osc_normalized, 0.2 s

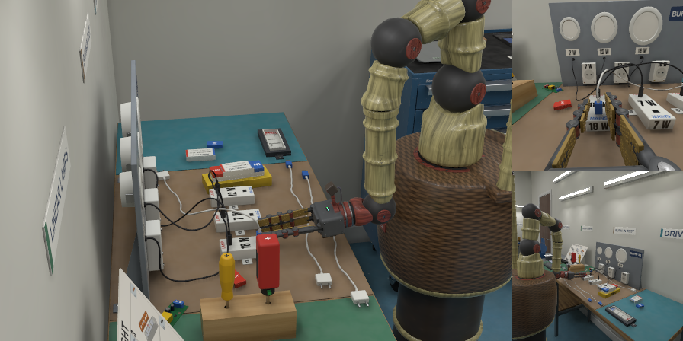R 530 104 62, 99 -3 -14, -2 -100 2, 31. Base. Camera 815 1536 982, -16 -87 -46, -98 18 0

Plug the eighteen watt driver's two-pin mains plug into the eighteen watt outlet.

[-0.121, 0.001, 0.214, 0.000, 0.000, 0.000, 0.17, 0.000, 0.000, 0.000]
